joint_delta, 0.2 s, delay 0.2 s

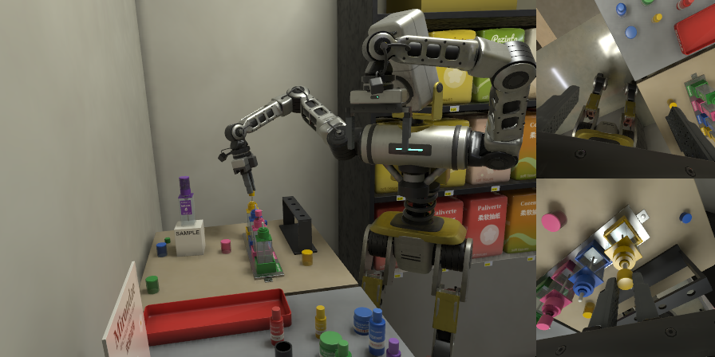R joints 48 134 -70 110 -57 77 -132, 143 -533 1011, -6 20 -98, -96 -27 0, 19. L joints 138 6 -106 70 138 -98 61, 404 -9 1237, 0 0 -100, 0 -100 0, 110. Torso joints 422. Base. Camera 1290 244 1395, -83 -51 -24, -51 86 -5

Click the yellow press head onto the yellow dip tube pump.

R500486473501487474500490 L499497500496500499499500 B500500500
